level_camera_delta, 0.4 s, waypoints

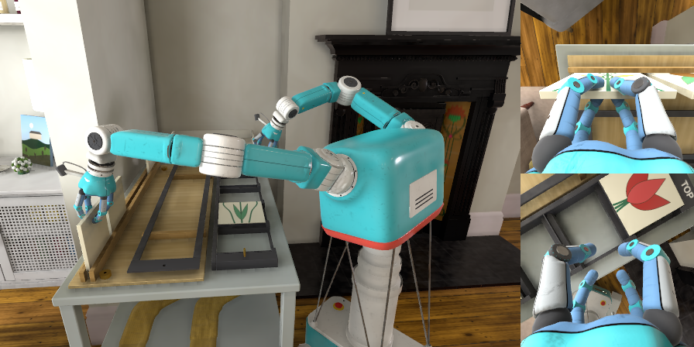R 5 410 1334, -48 85 22, 84 37 40, 42, tips 0 -27 123, 27 0 123, 0 28 123, -27 0 123. L -432 414 760, -31 95 -2, -73 -22 64, 15, tips 0 14 123, 14 0 123, 0 -15 123, -15 0 124. Base. Camera 562, 0 36 93, 100 0 0

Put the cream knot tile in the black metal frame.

R500500500500500500501t500500500i500500500m500500500r500500500 L498491500500500501485t500484491i479500487m500521487r523500486 B500500500
